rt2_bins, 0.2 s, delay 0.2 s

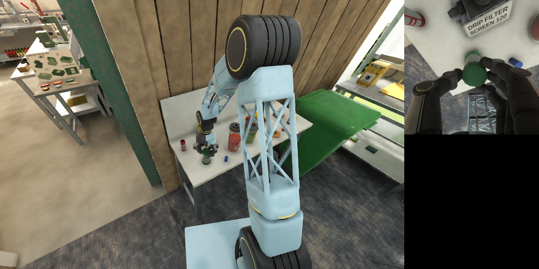R 611 88 114, 1 0 -100, -11 -99 0, 47, tips 0 -29 176, 30 25 178, 0 41 178, -30 21 177. Camera 20 192 877, 69 -10 -72, -14 -99 0

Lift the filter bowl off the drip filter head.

0 128 128 128 128 128 128 167 128 112 132 128 137 130 128 140 130 128 134 129
